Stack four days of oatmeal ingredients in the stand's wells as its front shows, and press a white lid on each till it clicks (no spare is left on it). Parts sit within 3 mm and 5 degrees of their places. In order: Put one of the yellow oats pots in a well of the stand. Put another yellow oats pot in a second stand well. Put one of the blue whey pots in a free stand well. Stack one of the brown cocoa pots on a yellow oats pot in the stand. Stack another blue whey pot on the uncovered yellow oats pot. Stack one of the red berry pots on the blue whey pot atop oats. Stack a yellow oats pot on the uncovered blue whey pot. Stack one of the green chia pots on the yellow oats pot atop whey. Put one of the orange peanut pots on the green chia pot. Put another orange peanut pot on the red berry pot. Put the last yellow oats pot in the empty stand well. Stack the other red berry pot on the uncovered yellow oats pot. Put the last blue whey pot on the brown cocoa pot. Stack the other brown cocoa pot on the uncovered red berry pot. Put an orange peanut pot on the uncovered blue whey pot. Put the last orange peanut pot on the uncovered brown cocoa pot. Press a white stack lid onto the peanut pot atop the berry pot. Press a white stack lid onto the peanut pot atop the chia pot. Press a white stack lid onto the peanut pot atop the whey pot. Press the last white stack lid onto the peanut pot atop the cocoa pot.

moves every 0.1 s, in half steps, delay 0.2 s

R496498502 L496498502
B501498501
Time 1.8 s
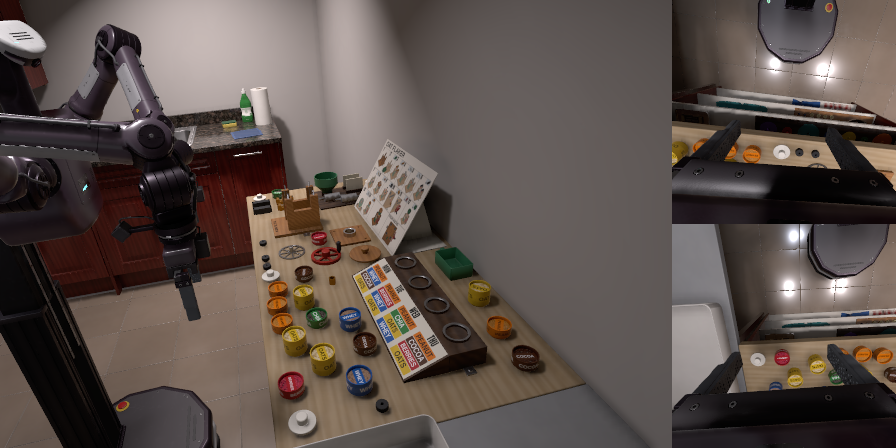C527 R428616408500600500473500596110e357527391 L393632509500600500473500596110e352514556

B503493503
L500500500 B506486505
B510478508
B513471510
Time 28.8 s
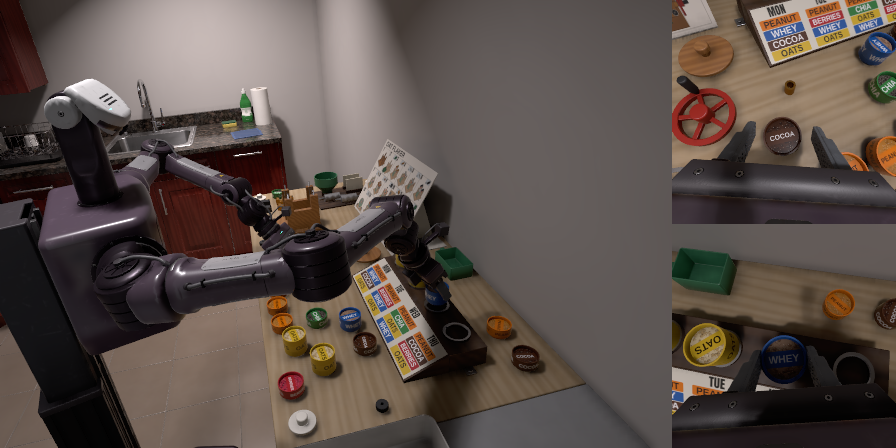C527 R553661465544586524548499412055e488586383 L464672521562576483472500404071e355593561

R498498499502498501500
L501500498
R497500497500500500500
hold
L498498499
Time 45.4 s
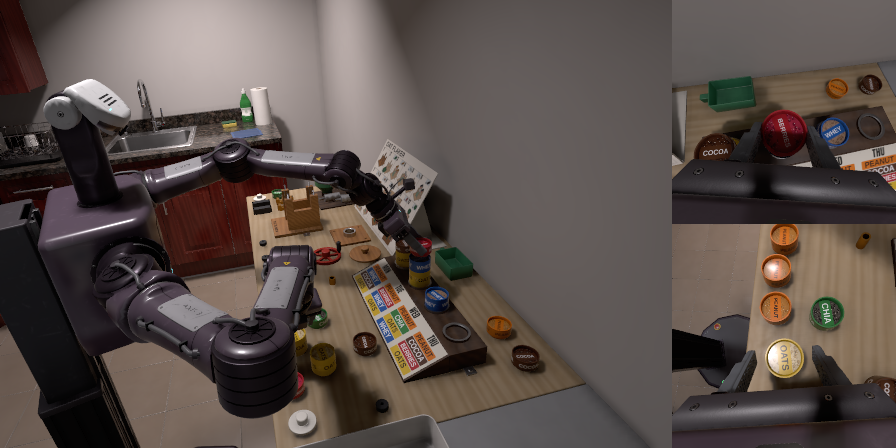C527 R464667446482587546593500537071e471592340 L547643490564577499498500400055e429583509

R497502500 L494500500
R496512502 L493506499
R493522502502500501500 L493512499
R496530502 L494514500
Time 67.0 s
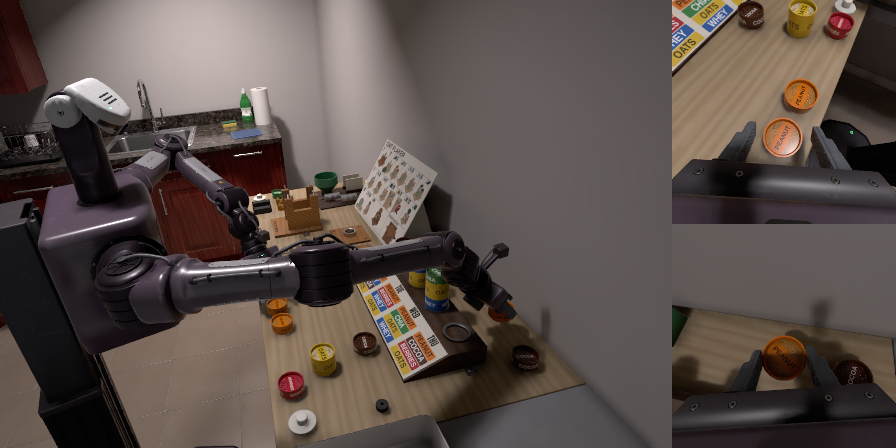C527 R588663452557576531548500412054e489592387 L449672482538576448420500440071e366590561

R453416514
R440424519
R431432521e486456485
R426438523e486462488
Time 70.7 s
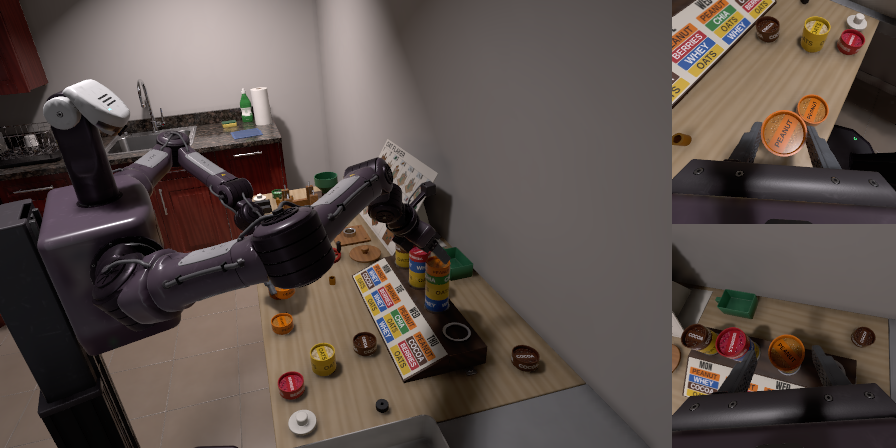C527 R547632462552578534555500416070e481571369 L460664483543577452425500434055e374585559

R427522465493474508500 L591454506498478499500
R423524464493472508500 L593454507501478498500
R423526464493472508500 L594456508501478498500
R424528462491472508500 L594458508500478500500
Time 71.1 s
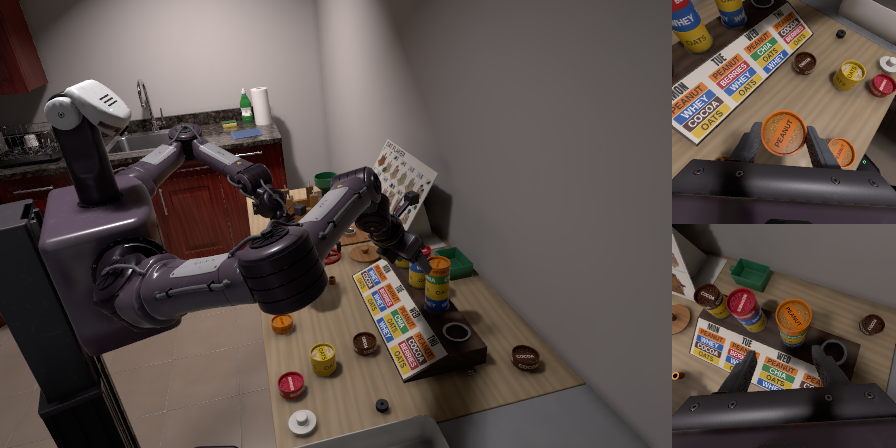C527 R535636456543582539568500426070e479573360 L478655484549577459436500423055e384581555

R424530462491472508500 L594460508498478499500
R424532465492474506500e482512466 L594462508500476497500
R423534464490474505500 L593460510501476498500
R424536462490472505500 L591458508501478498500
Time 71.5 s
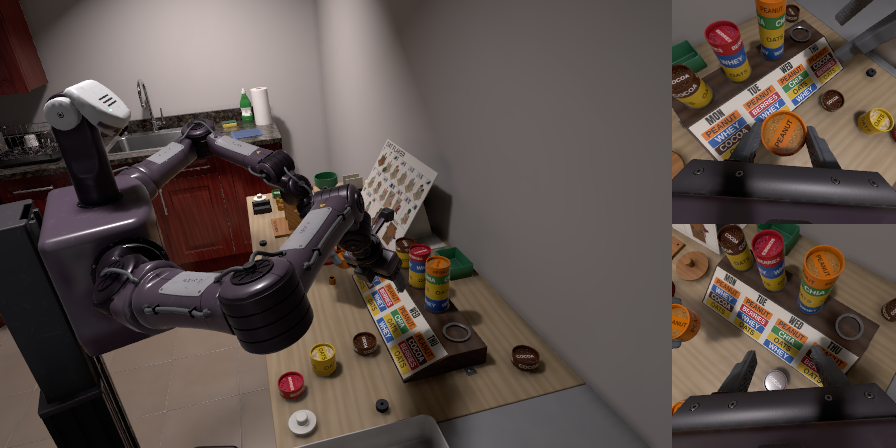C527 R518643448529586541582500443070e475578349 L500645485555577468449500414055e398577547

R427538462489472506500 L590458510501478498500
R427540465490474505500 L590462510501478498500
R427540465490474505500 L587470510501478498500
R431538466492474503500 L577482509498480499500
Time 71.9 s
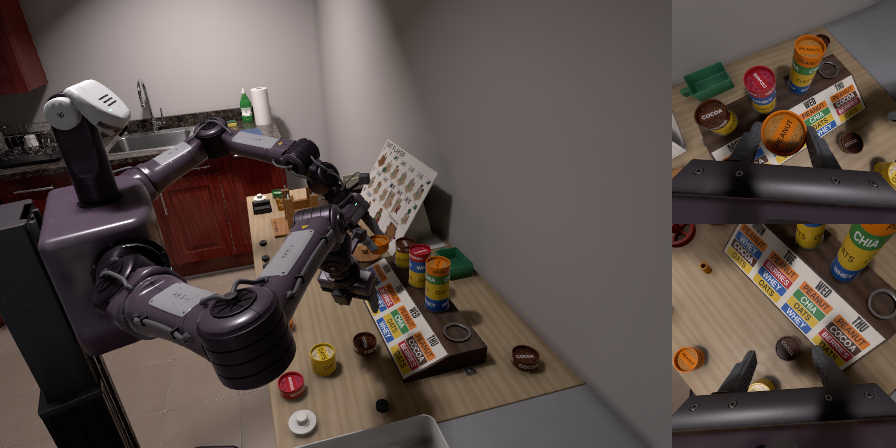C527 R500652439516590540593500463070e469584339 L524636487561577479467501405055e415574531

R437538469490478502500 L567494508500484497500
R452536476492484501500 L552506508501488498500
R467534487496488502500 L537514506501490498500
R478526491499492502500 L522518506501492498500
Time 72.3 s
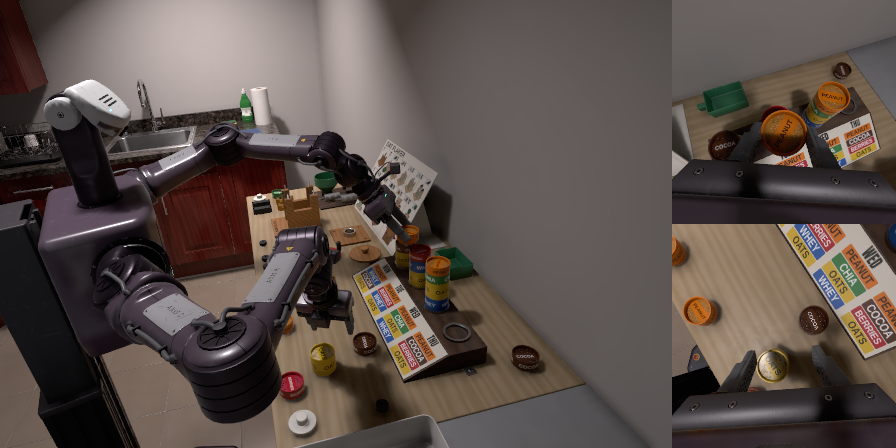C527 R486661432507593535598500481070e466588335 L541633488563576488481500402055e425577515

R488516495497496500500 L510516504
R491508498 L502506504
R494502500500500500500 L496502502
R497498500
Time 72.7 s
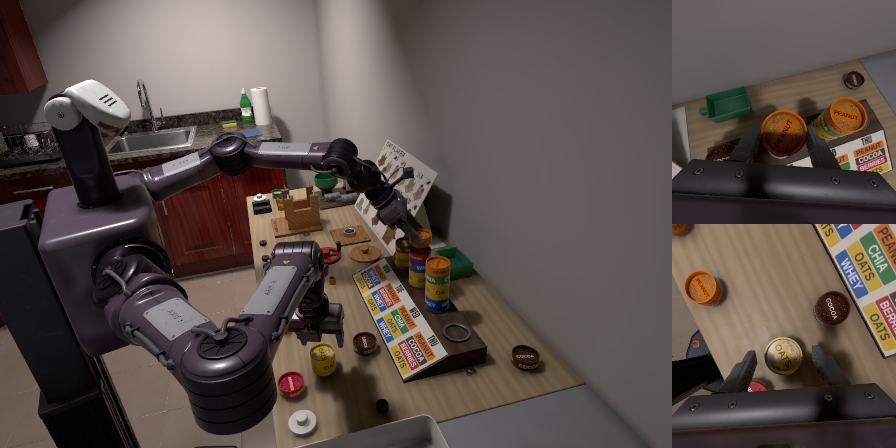C527 R482667430505594534599500486070e466589335 L547637489564576491485501401055e428580511

hold
hold
hold
R499498502
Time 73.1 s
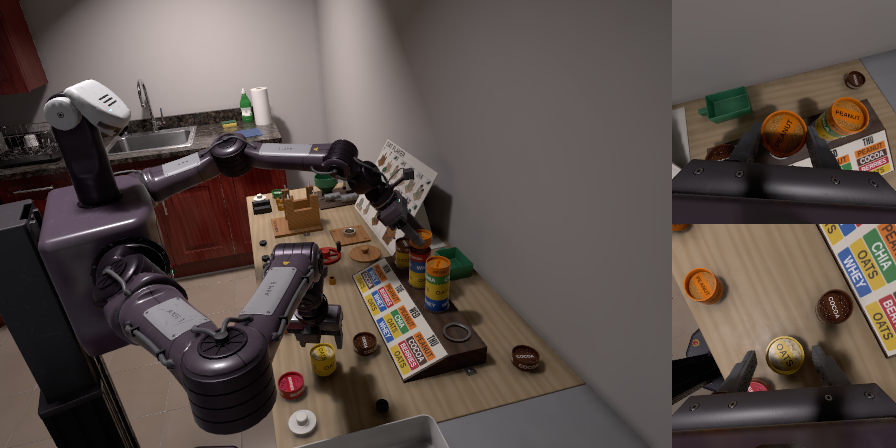C527 R482667430505594534599500486070e465590334 L547637489564576491485501401055e428580511

R499498504 L493498502
hold
hold
hold
R497510500 L496506499499500502500
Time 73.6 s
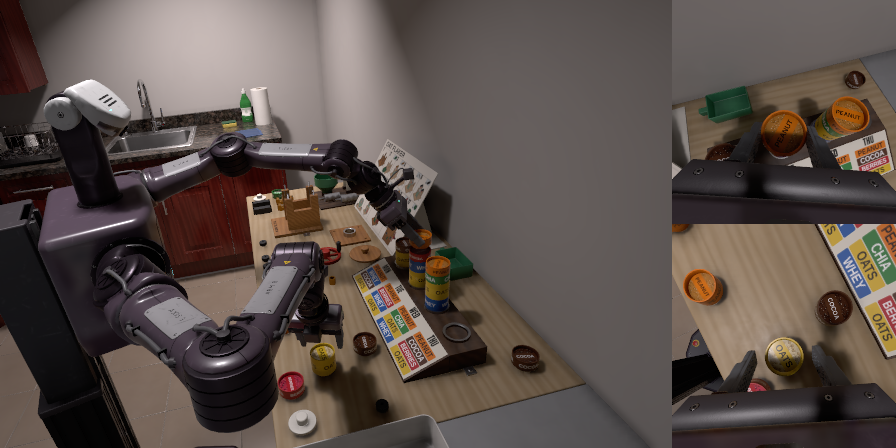C527 R482667430505594534599500486070e466589335 L546637489564576491485501401055e427580511

R496520502 L496512499
R496530502 L496518499
R497536500 L496518502
R497528500 L495512503
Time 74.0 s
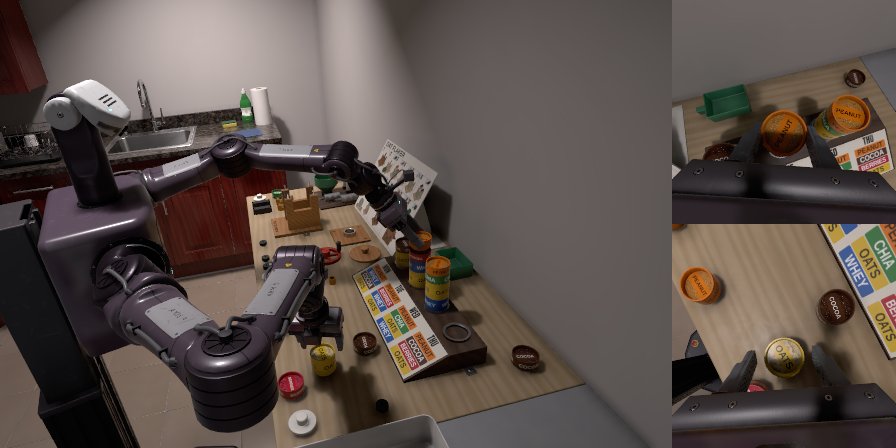C527 R482669430505594534599500486070e466590335 L546638489563577491485500401055e428581511

R497516500 L495506503
R497508500 L494502500
hold
R497498500
